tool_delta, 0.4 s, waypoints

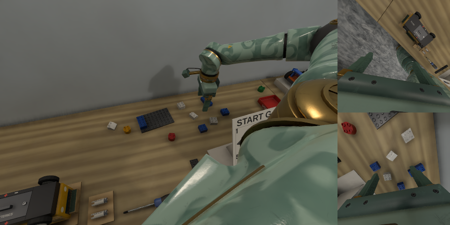R 148 493 480, 0 100 -1, -8 1 100, 86. L -488 173 -119, 0 100 0, 71 0 71, 110. Base. Head -45 50. Camera 600, 0 77 64, 100 0 0

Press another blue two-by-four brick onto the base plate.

R451577516499500461500 B500500500
